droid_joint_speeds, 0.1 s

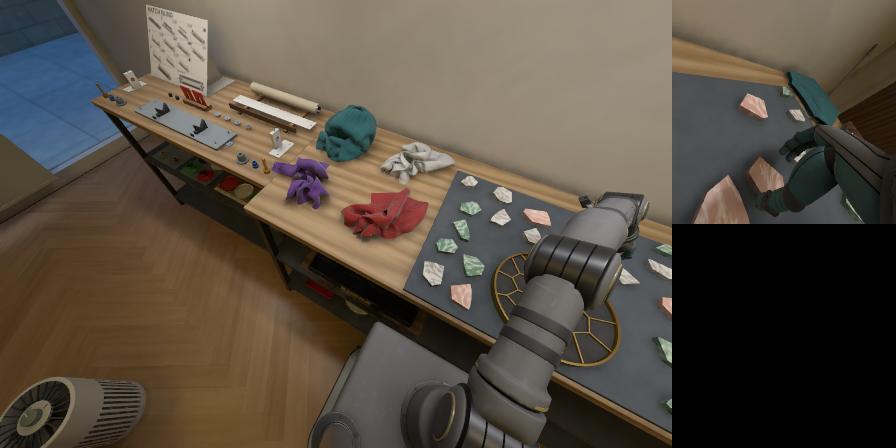R joints -1 58 -33 59 -4 47 60, 618 -240 50, 0 0 -100, 34 -94 0, 52, tips 13 7 105, 18 71 106, 4 72 105. Torso joints 474. Base. Camera 2 195 635, 49 29 -82, 51 -86 0

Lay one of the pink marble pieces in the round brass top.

[-0.03, 0.03, -0.01, 0.04, 0.00, -0.05, 0.04, 0.34, 0.000, 0.000, 0.000, 0.000, 0.000, 0.000, 0.000, 0.000, 0.000, 0.000, 0.000, 0.000, 0.00]
